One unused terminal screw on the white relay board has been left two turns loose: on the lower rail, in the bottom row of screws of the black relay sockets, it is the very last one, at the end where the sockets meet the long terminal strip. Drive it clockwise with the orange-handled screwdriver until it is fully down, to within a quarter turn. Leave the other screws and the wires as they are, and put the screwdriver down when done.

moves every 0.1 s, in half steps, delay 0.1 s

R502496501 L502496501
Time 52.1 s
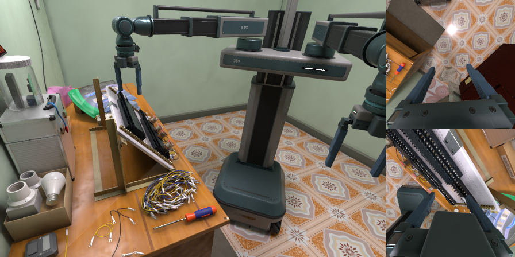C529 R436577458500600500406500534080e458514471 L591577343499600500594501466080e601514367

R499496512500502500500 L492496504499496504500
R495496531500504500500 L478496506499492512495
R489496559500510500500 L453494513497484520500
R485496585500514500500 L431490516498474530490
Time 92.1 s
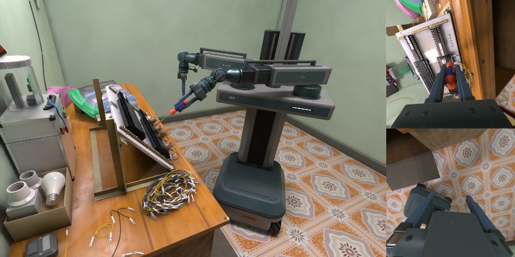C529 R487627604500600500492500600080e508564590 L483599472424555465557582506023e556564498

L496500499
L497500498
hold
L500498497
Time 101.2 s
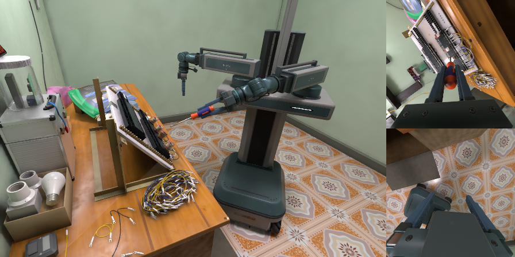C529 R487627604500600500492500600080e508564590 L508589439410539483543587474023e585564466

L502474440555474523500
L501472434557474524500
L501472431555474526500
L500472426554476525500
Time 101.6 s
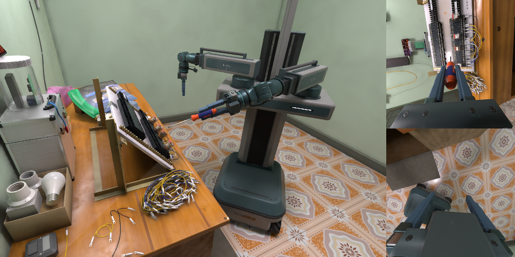C529 R487627604500600500492500600080e508564590 L508584426407531480528594519023e585564456

L501470421555478526500
L501470417554478527500
L501468411556478529500
L500468406555480530500
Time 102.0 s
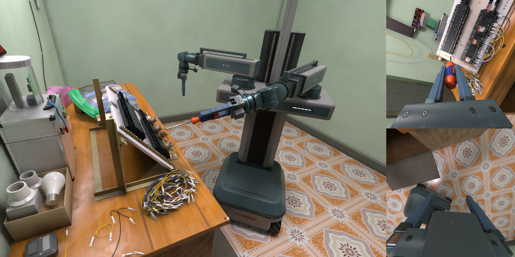C529 R487627604500600500492500600080e508564590 L508579409406523476505581558023e585564444

L499468400555480530500
L500466391554482532500
L500466386554482532500
L499466380552484533500
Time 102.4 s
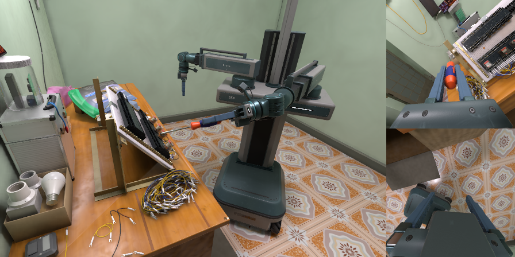C529 R487627604500600500492500600080e508564590 L508572387405513471481550584023e583564427

L497468379551486532500
L497470386543488529500
L496474400535490526500
L500480426526492519500
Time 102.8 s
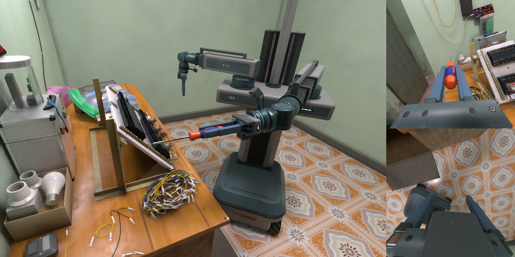C529 R487627604500600500492500600080e508564590 L506567362407503464465513593023e580564407

L500488453516496512500
L501492478508498506500
hold
hold
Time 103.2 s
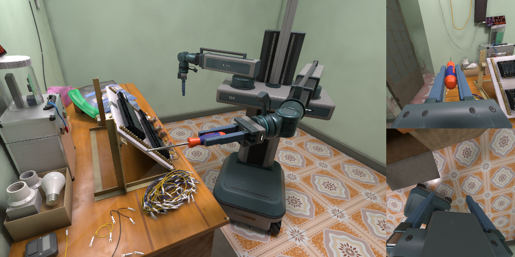C529 R487627604500600500492500600080e508564590 L506565353407500462462500593023e578564398

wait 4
L502496501
hold
hold
hold
R502502501 L502502501
R502510501e500514500 L502510501e500514500
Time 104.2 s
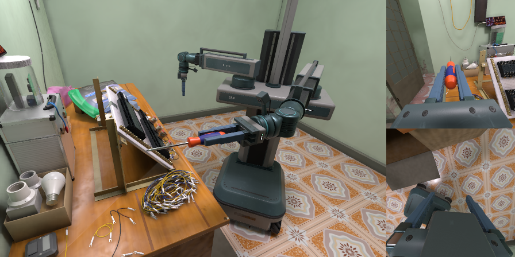C529 R487627604500600500492500600080e508564590 L506565354407500462462500593023e578564398

R502522501e500524500 L502520501e500524500
R500532500e500534500 L503530500e500534500
R501540498e500540500 L503540500e500540500
R503548500e500544500 L503548500e500544500
